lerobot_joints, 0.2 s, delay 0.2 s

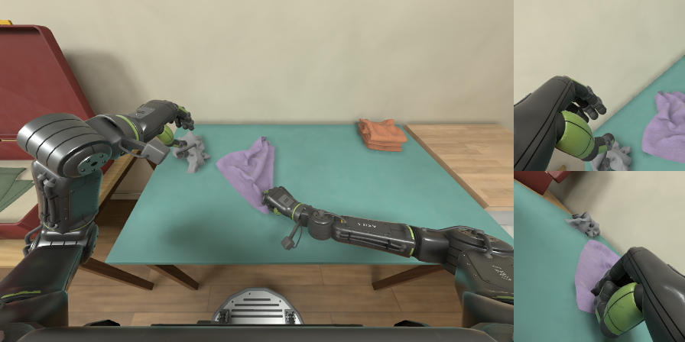R joints 45 47 -86 115 -23 -28 80, 437 -28 810, 40 38 -83, 60 58 55, 0, tips 22 44 80, 17 50 125, 6 43 75, -10 40 66, -22 39 60. L joints 43 38 -13 141 38 -95 33, 452 179 1109, 50 -13 -85, -82 22 -52, 29, tips 15 -25 124, 21 -69 125, 4 -69 125, -13 -69 122, -28 -71 109. Torso joints 397. Base. Head 0 48. Camera 99 1 1365, 67 0 -74, 0 -100 0
{"right_j1.pos": 44.8, "right_j2.pos": 47.1, "right_j3.pos": -86.0, "right_j4.pos": 115.2, "right_j5.pos": -22.9, "right_j6.pos": -27.7, "right_j7.pos": 79.8, "right_grip.pos": 0, "right_thumb_x.pos": 21.5, "right_thumb_y.pos": 43.6, "right_thumb_z.pos": 80.5, "right_index_x.pos": 16.8, "right_index_y.pos": 49.6, "right_index_z.pos": 125.1, "right_middle_x.pos": 6.4, "right_middle_y.pos": 43.3, "right_middle_z.pos": 74.6, "right_ring_x.pos": -10.2, "right_ring_y.pos": 40.3, "right_ring_z.pos": 66.2, "right_little_x.pos": -22.1, "right_little_y.pos": 38.7, "right_little_z.pos": 60.0, "left_j1.pos": 43.5, "left_j2.pos": 37.7, "left_j3.pos": -13.2, "left_j4.pos": 141.1, "left_j5.pos": 38.4, "left_j6.pos": -94.7, "left_j7.pos": 33.4, "left_grip.pos": 30, "left_thumb_x.pos": 15.2, "left_thumb_y.pos": -24.7, "left_thumb_z.pos": 124.1, "left_index_x.pos": 21.0, "left_index_y.pos": -68.6, "left_index_z.pos": 125.1, "left_middle_x.pos": 4.1, "left_middle_y.pos": -68.9, "left_middle_z.pos": 125.3, "left_ring_x.pos": -12.8, "left_ring_y.pos": -69.0, "left_ring_z.pos": 121.8, "left_little_x.pos": -27.6, "left_little_y.pos": -71.2, "left_little_z.pos": 109.2, "t1.pos": 397.2, "forward.pos": 0.0, "left.pos": 0.0, "turn_left.pos": 0.0, "pan.pos": 0.1, "tilt.pos": 47.9}

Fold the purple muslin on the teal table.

{"right_j1.pos": 42.8, "right_j2.pos": 48.9, "right_j3.pos": -85.3, "right_j4.pos": 115.0, "right_j5.pos": -24.8, "right_j6.pos": -24.8, "right_j7.pos": 80.6, "right_grip.pos": 0, "right_thumb_x.pos": 21.9, "right_thumb_y.pos": 44.0, "right_thumb_z.pos": 80.6, "right_index_x.pos": 18.9, "right_index_y.pos": 38.0, "right_index_z.pos": 120.5, "right_middle_x.pos": 6.5, "right_middle_y.pos": 43.1, "right_middle_z.pos": 74.9, "right_ring_x.pos": -10.3, "right_ring_y.pos": 40.3, "right_ring_z.pos": 66.1, "right_little_x.pos": -21.7, "right_little_y.pos": 38.8, "right_little_z.pos": 59.4, "left_j1.pos": 43.6, "left_j2.pos": 37.7, "left_j3.pos": -13.3, "left_j4.pos": 141.0, "left_j5.pos": 38.3, "left_j6.pos": -94.8, "left_j7.pos": 33.4, "left_grip.pos": 30, "left_thumb_x.pos": 15.3, "left_thumb_y.pos": -24.0, "left_thumb_z.pos": 123.9, "left_index_x.pos": 21.0, "left_index_y.pos": -68.7, "left_index_z.pos": 125.1, "left_middle_x.pos": 3.9, "left_middle_y.pos": -69.7, "left_middle_z.pos": 125.1, "left_ring_x.pos": -13.0, "left_ring_y.pos": -69.1, "left_ring_z.pos": 121.4, "left_little_x.pos": -27.1, "left_little_y.pos": -71.2, "left_little_z.pos": 108.7, "t1.pos": 396.9, "forward.pos": 0.0, "left.pos": 0.0, "turn_left.pos": 0.0, "pan.pos": 0.1, "tilt.pos": 47.9}
